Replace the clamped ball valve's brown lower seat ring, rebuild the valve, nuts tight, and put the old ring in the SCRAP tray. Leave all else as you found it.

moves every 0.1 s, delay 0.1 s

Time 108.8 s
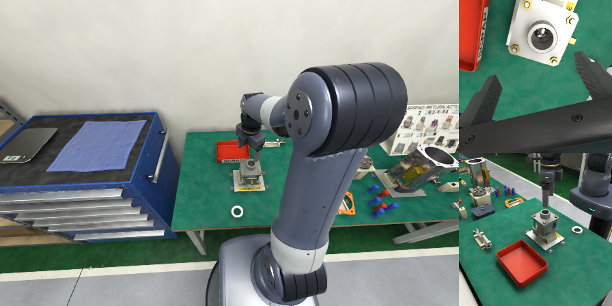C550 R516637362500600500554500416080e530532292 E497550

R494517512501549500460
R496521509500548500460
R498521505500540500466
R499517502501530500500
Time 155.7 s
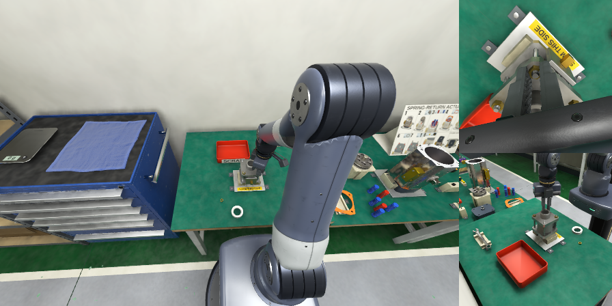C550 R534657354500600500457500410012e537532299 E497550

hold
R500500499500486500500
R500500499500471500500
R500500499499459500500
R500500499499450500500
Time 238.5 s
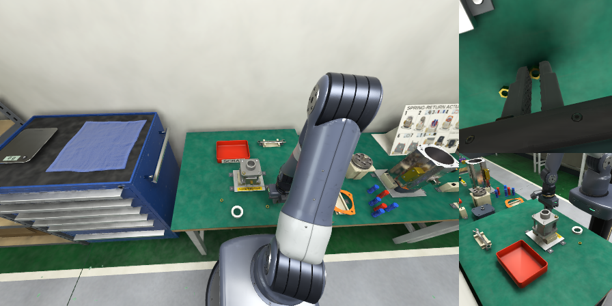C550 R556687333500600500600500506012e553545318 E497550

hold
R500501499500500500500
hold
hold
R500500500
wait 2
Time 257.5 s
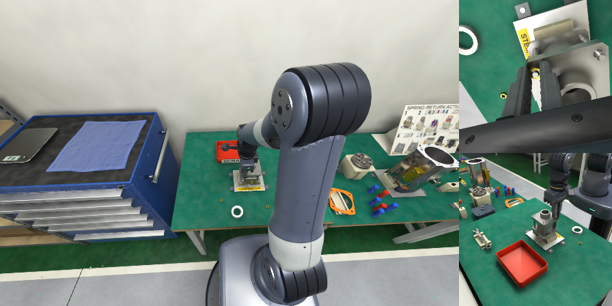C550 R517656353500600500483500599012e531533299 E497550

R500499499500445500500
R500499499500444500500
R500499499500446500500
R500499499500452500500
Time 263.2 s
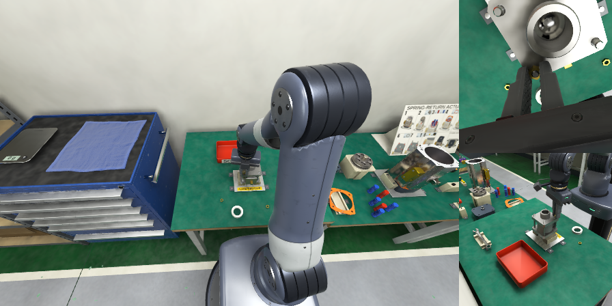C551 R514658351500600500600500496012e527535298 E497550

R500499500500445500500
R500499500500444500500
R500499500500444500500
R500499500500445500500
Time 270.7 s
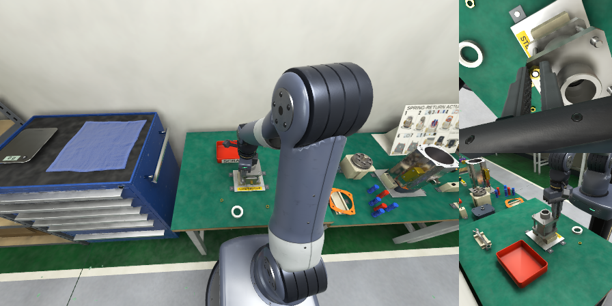C551 R514658351500600500505500600012e527534297 E497550

R500499499500444500500
R500499499501445500500
R500499499500445500500
R500499499500446500500
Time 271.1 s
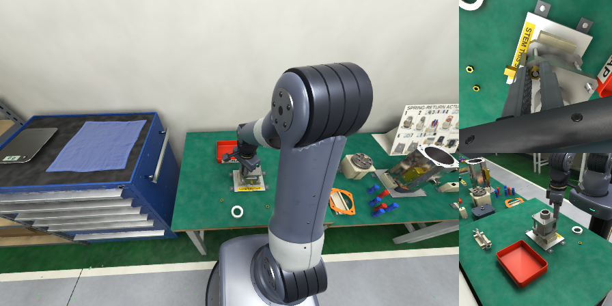C550 R517656353500600500428500570012e531533299 E497550

R500499499500451500500
R500499499500460500510
R500499499500477500507
hold
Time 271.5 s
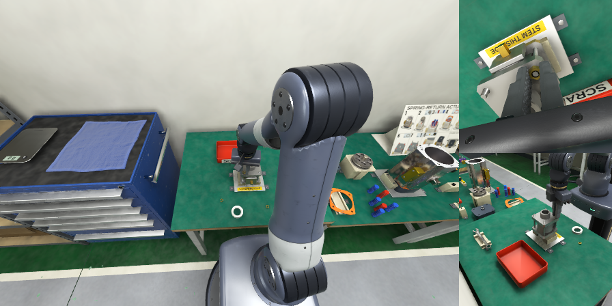C550 R517656353500600500400500505016e531533299 E497550

R501500500500499500500
R501500500500504500500
R501500500500523500500
R501499499500544500500
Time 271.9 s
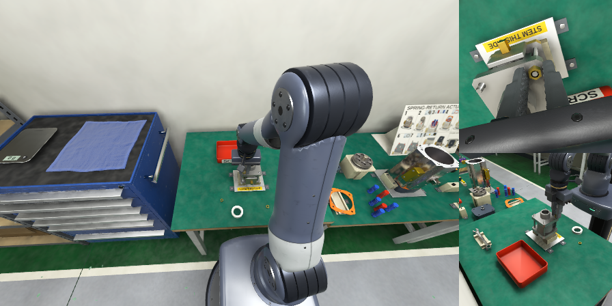C550 R517656353500600500400500500019e531533299 E497550

R501499499500553500500
R500500499500555501500
R500500500500556501500
R501499500500556500500
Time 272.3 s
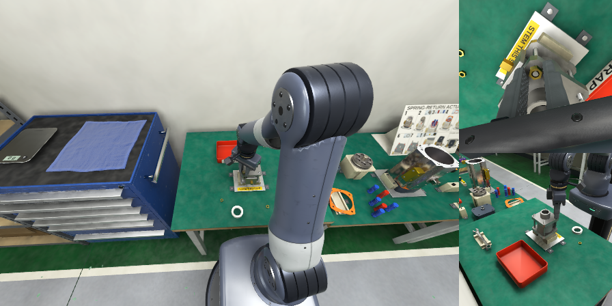C551 R514658351500600500426500567019e527534297 E497550

R501499500500556500500
R500500499500555500500
R500500499500555500500
R501500499500556500500
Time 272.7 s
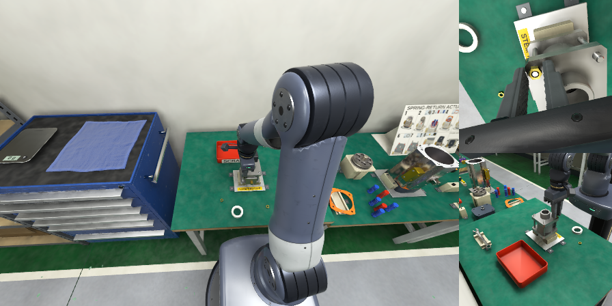C550 R517656353500600500500500600019e531533299 E497550

R501499500500556500500
R501499500500555500500
R500500499500555501500
R500500499500555501500
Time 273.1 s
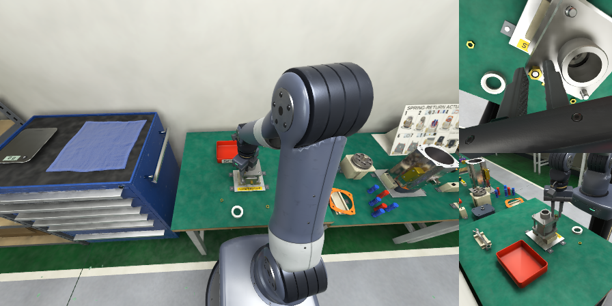C550 R517656353500600500574500567019e531533299 E497550

R501499500500548500500
R501499500500538500500
R500500499500522500500
R500500499500508500500
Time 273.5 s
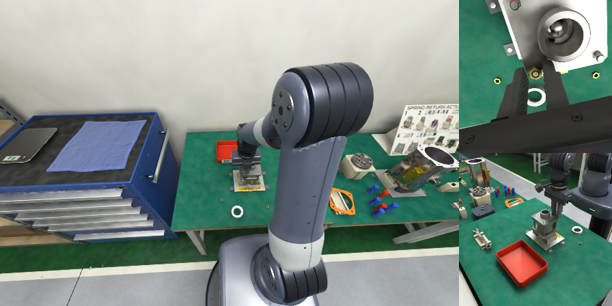C550 R517656353500600500600500503019e531533299 E497550

hold
R501499500500500500490
hold
hold
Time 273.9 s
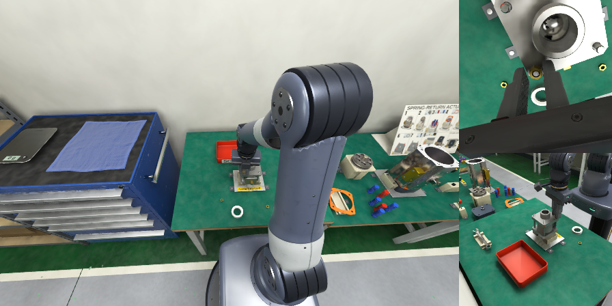C550 R517656353500600500600500495015e531533299 E497550

hold
hold
R500500499500500500497
R500500499500500500497
R500500499500500500497
R500500499500500500506
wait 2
R500500499500476500500
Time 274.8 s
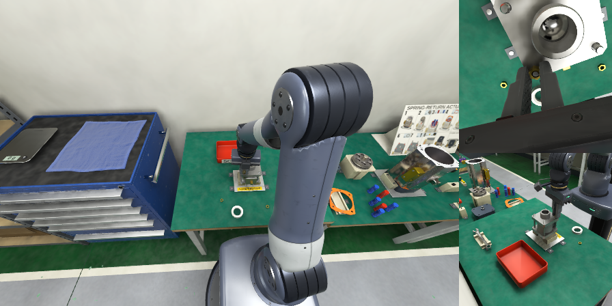C550 R517656353500600500600500495012e531533299 E497550

R500500499500453500500
R500500499500446500500
R500500499500444500500
R500499499500444500500
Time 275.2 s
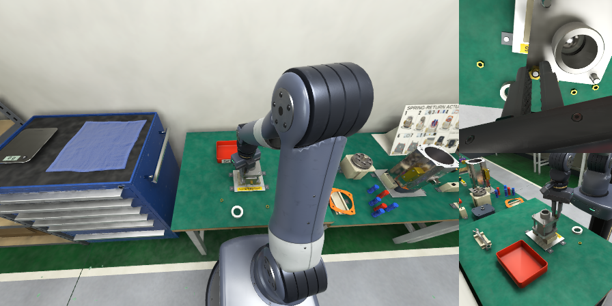C550 R517656353500600500583500556012e531532298 E497550

R500499499500444500500
R500498499500444500500
R500498500500446500500
R500498500500457500500
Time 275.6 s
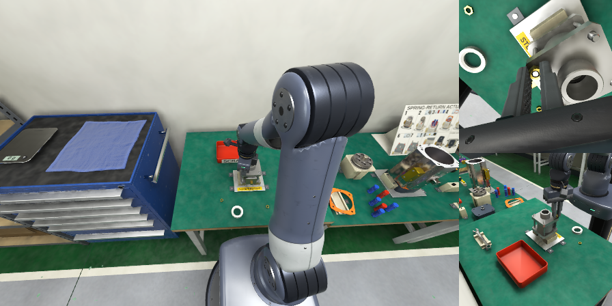C550 R517656353500600500514500599012e531532298 E497550

R501498499500469500500
R501498499500484500500
hold
R500500500
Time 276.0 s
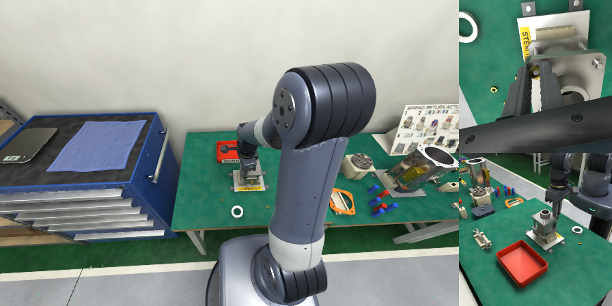C551 R514657351500600500476500597012e527534297 E497550

R500500500500500500500
R501498499
R504490497500505500500
R508484492500511500500
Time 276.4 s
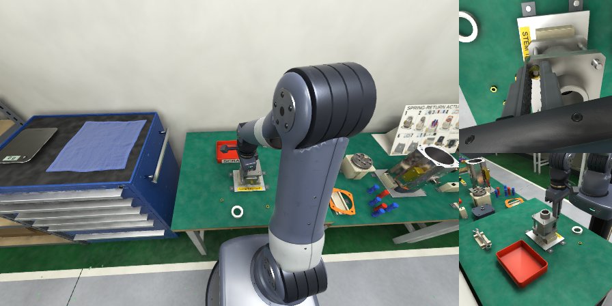C550 R517654352500600500476500597012e531532298 E497550

R519485481500521500500
R531492470500531500500
R537499466500535500500
R537505464500537500500
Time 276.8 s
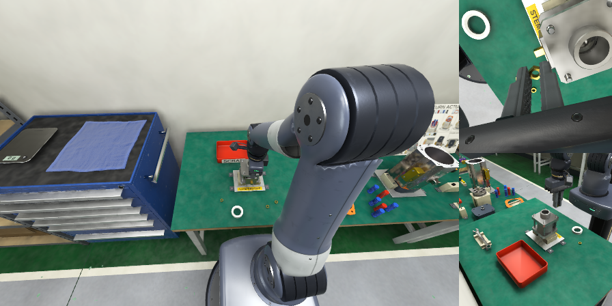C550 R527649343499600500512500599012e535528288 E497550

R536512465500539500500
R535518467499540500500
R532526471499541499500
R527533475500540499500
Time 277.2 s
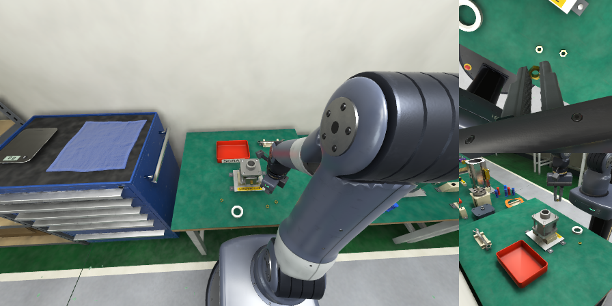C550 R539657328499600500566501575012e536528279 E497550

R521540480500538500500
R516545485500536500500
R511546491500531500500
R506542495500525500500
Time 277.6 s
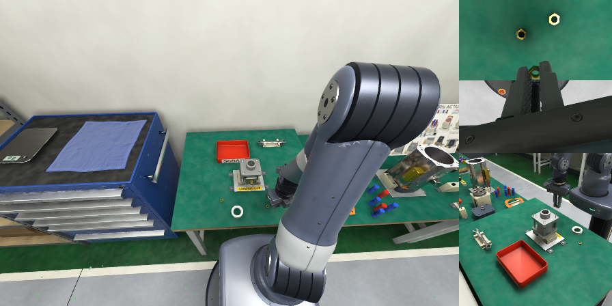C550 R547676320499600500596501528012e542533295 E497550

R503532497500517500500
R501521499500510500500
R500513500
R500510500
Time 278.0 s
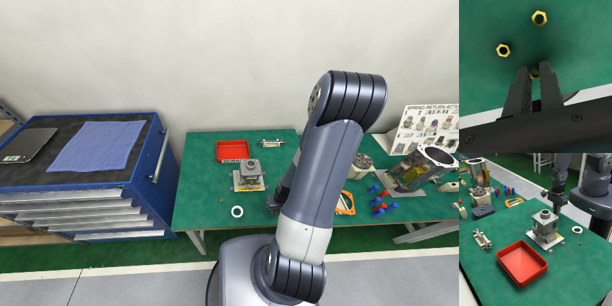C550 R552686320499600500600501506012e551542315 E497550

R500506500
hold
hold
R500500500
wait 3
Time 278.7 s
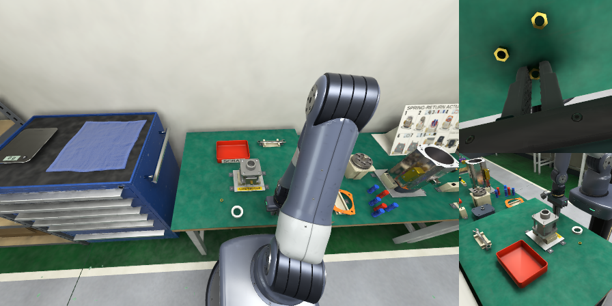C550 R548690319499600500600501505012e548546317 E497550

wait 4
R500500500500500500510
R500500500500500500507
hold
hold
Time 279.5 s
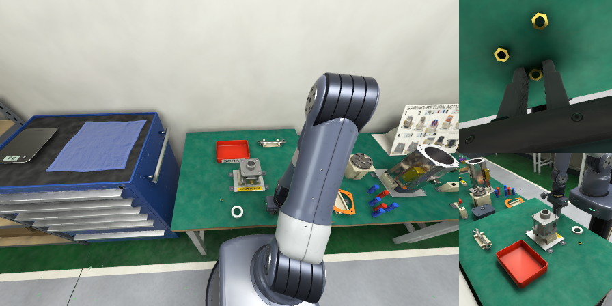C551 R548690319500600500600500506019e548546317 E497550

R500497499
R501488499
R500476500500500500540
R498464502500501500540
R496455504500500500540
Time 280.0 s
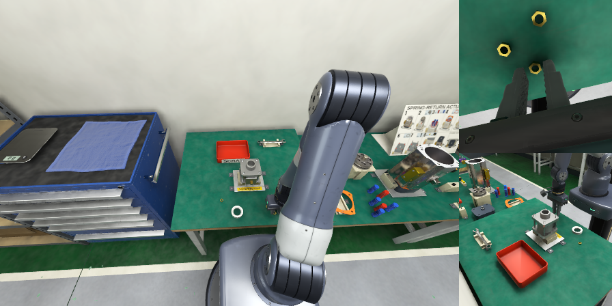C550 R552683320499600500600501506025e551540312 E497550

R494452509500500500540
R491454515500500500540
R486458523500500500540
R482463529500500500540
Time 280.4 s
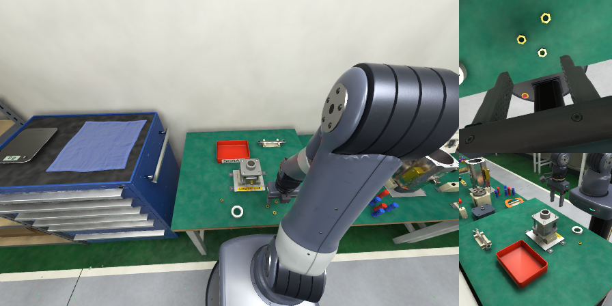C550 R546665323500600500600500505061e539530286 E497550

R479470534500500500535
R476477538
R474484541
R474490542
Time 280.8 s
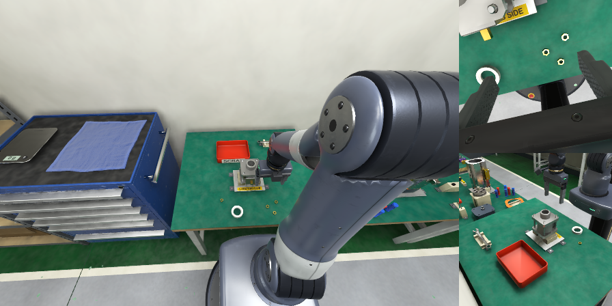C550 R536651338500600500600500505097e535529281 E497550

R474495542
R476498539
R482502529
R489504518
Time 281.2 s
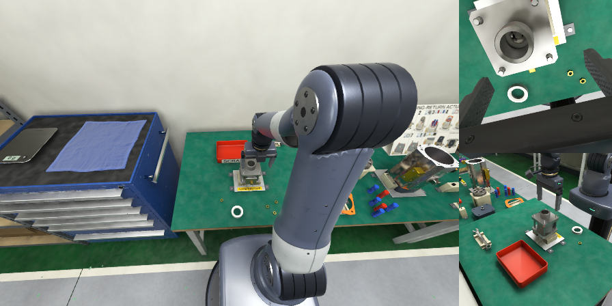C550 R528647357500600500600500506105e536530294 E497550

R495503508
R499501502
hold
hold
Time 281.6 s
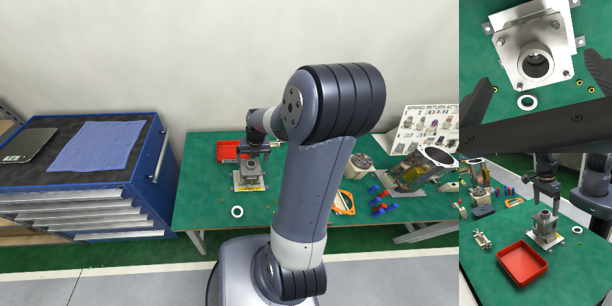C550 R525648362500600500600500506105e534532299 E497550

R501507499
R501516500
R501521500
R501522499
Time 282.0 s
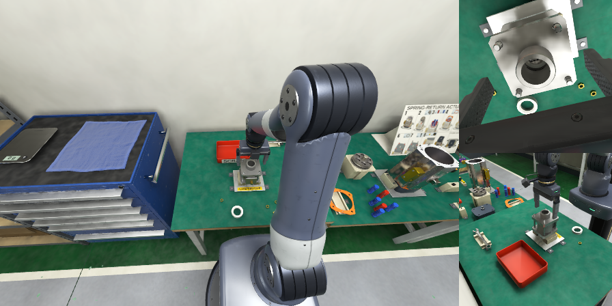C551 R522655361500600500600500505105e530535300 E497550

R501518499
R500512499
R500506500
hold
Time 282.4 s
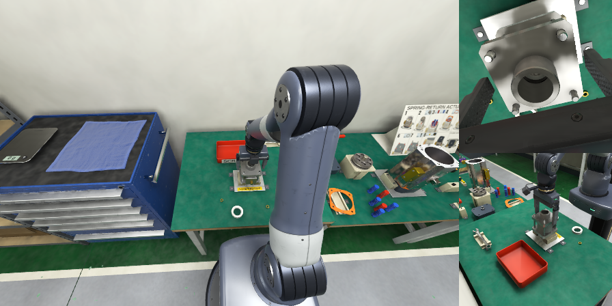C550 R525660362500600500600500506105e533536306 E497550

hold
R501499499500500500475
hold
hold
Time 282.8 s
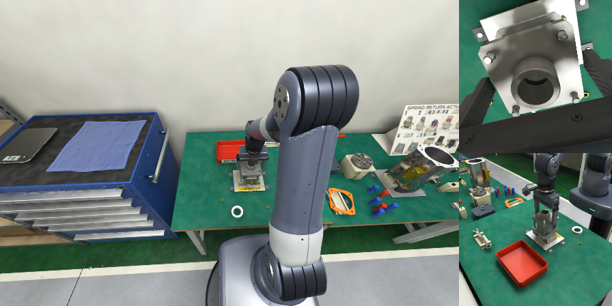C550 R525660362500600500600500506098e533536307 E497550

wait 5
R500498499
R500497499
R500496500
R501495500
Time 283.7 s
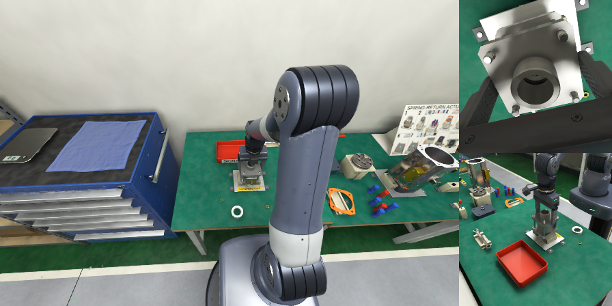C550 R525660361500600500600500506090e533536307 E497550

R501494500
R501492499
R500487499
R500482499
